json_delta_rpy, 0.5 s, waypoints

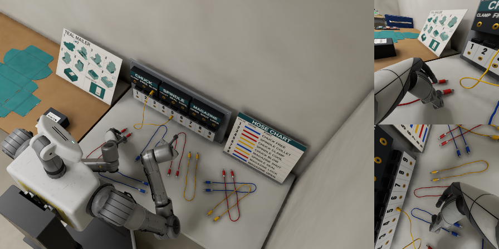R 549 -154 160, 51 70 -50, 12 -63 -77, 12, tips 16 31 122, 18 71 124, 7 47 80, -11 44 71. L 511 103 49, 62 -17 -77, -27 -96 0, 11, tips 16 -31 122, 18 -70 124, 7 -47 80, -10 -44 72. Base. Camera -208 -598 1715, 50 22 -84, 52 -85 8

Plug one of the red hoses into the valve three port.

{"right": {"position": {"x": -37.1, "y": -73.7, "z": -29.8}, "rotation": {"roll": -4.7, "pitch": -1.4, "yaw": 3.9}, "grip": 0.12, "thumb": {"thumb_x": -0.5, "thumb_y": -0.2, "thumb_z": 0.0}, "index": {"index_x": 0.2, "index_y": -0.3, "index_z": 0.1}, "middle": {"middle_x": 0.1, "middle_y": 0.3, "middle_z": -0.7}, "ring": {"ring_x": 0.0, "ring_y": -0.1, "ring_z": -0.3}}, "left": {"position": {"x": 2.3, "y": -0.3, "z": -4.9}, "rotation": {"roll": -0.1, "pitch": -0.1, "yaw": -0.2}, "grip": 0.10, "thumb": {"thumb_x": -0.3, "thumb_y": 0.1, "thumb_z": 0.0}, "index": {"index_x": -0.2, "index_y": -0.1, "index_z": 0.0}, "middle": {"middle_x": -0.1, "middle_y": -0.1, "middle_z": 0.3}, "ring": {"ring_x": 0.0, "ring_y": 0.7, "ring_z": -0.5}}, "base": {"forward": -0.3, "left": 0.1, "turn_left": 0.0}}
